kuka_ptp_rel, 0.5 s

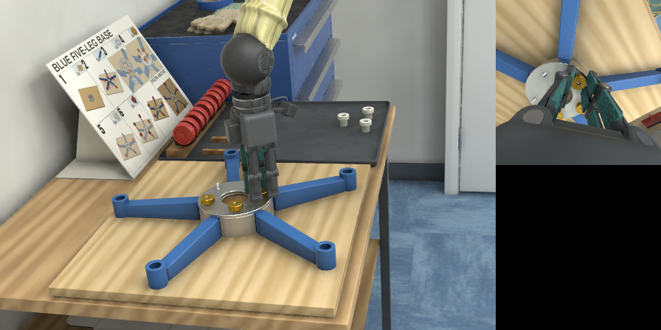R joints 128 12 29 109 -52 -39 32, 690 -65 90, -1 1 -100, -41 91 1, 22. Torso joints 623. Base. Camera 481 1057 657, 18 -89 -42, -98 -15 -10

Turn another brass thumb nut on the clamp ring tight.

PTP_REL {A1 4.66, A2 -10.32, A3 -9.65, A4 -0.08, A5 21.94, A6 7.69, A7 46.59}
GRIP(0.0)
